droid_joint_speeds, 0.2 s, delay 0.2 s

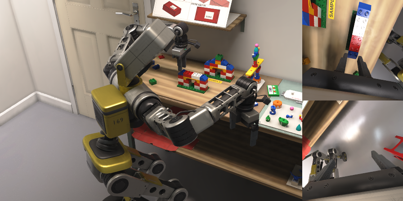R joints 25 118 -10 108 119 -98 12, 291 -447 159, 0 0 -100, 0 -100 0, 110. L joints 111 48 -90 106 -72 101 0, 408 199 117, 0 0 -100, -86 -50 0, 31. Torso joints 216. Base. Camera -455 -1324 1074, 34 76 -55, 89 -45 -8

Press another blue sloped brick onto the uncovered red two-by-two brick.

[0.00, 0.00, 0.00, 0.00, 0.00, 0.00, 0.00, 0.00, -0.01, 0.00, 0.00, 0.00, -0.01, -0.01, 0.00, 0.99, 0.000, 0.000, 0.000, 0.00]
